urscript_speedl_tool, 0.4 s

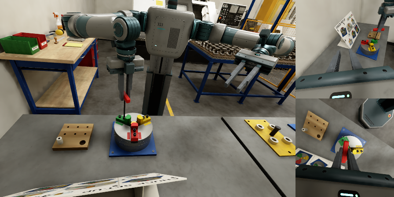R -57 336 499, 1 100 0, 88 0 48, 17. L 343 215 458, -63 54 -55, -66 0 75, 32. Base. Camera 567, 7 56 83, 99 -12 0

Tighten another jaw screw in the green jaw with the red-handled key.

speedl(in_tool([0.001, 0.002, 0.003, -0.01, 0.01, 1.92]), a=5) # right
rq_move(255) # right
speedl(in_tool([0.000, 0.000, 0.000, 0.00, 0.00, 0.00]), a=5) # left
rq_move(190) # left
set_base([0.000, 0.000, 0.000])
